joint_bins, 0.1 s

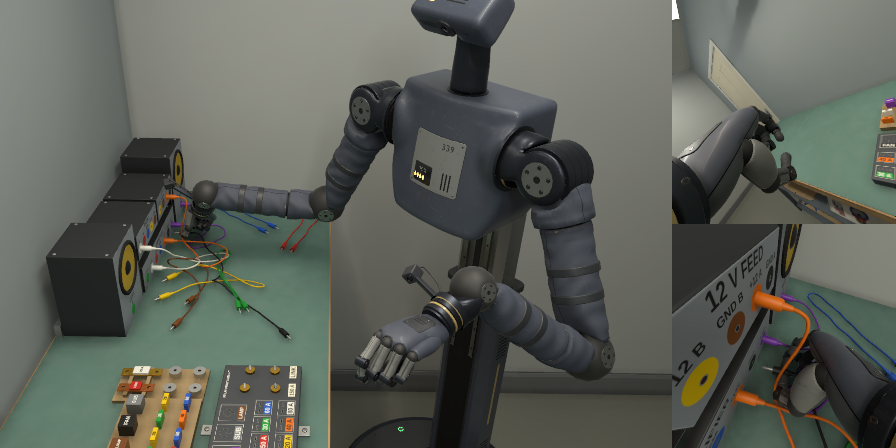R joints 1 24 39 80 -17 -78 105, 331 -705 14, 35 -23 -91, -69 -72 -9, 2, tips 18 34 107, 20 56 108, 6 46 62, -10 43 56, -22 42 51. L joints 2 27 -2 134 8 -62 23, 527 259 264, 58 0 -82, -82 0 -58, 9, tips 18 -30 106, 18 -65 108, 7 -43 74, -10 -40 66, -21 -39 59. Torso joints 832. Base. Camera 1036 760 929, -57 -66 -48, -76 64 2

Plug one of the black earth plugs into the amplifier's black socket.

132 129 127 123 126 127 131 0 128 128 128 128 128 128 128 128 128 128 128 128 128 128 128 128 128 128 128 128 128 128 25 128 128 128 128 128 128 128 128 128 128 128 128 128 128 128 128 128 128 128
